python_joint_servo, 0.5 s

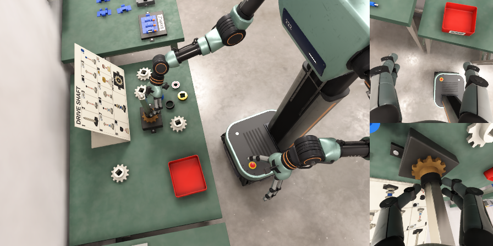R joints 21 5 58 33 -52 -128, 633 -201 84, 48 35 -80, -43 89 13, 41, tips 0 -29 145, 12 28 147, -12 29 146. L joints -39 24 138 9 -68 109, 331 280 203, 50 0 -87, 0 -100 0, 126, tips 0 75 145, 12 -74 147, -12 -74 147. Torso joints 858. Base. Camera 584 381 1155, -7 -39 -92, -94 34 -7
right.servo_j([0.372, 0.091, 1.009, 0.584, -0.916, -2.240])
right.gripper.move(0.041)
right.move_thumb(0.000, -0.029, 0.145)
right.move_index(0.012, 0.028, 0.147)
right.move_middle(-0.012, 0.029, 0.146)
left.servo_j([-0.686, 0.414, 2.413, 0.155, -1.179, 1.900])
left.gripper.move(0.126)
left.move_thumb(0.000, 0.075, 0.145)
left.move_index(0.012, -0.074, 0.147)
left.move_middle(-0.012, -0.074, 0.147)
torso.move(0.858)
base.move(0.000, 0.000, 0.000)

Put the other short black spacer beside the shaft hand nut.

right.servo_j([0.411, 0.080, 0.933, 0.587, -0.884, -2.261])
right.gripper.move(0.022)
right.move_thumb(0.000, -0.020, 0.144)
right.move_index(0.012, 0.020, 0.145)
right.move_middle(-0.012, 0.022, 0.145)
left.servo_j([-0.687, 0.416, 2.413, 0.156, -1.178, 1.901])
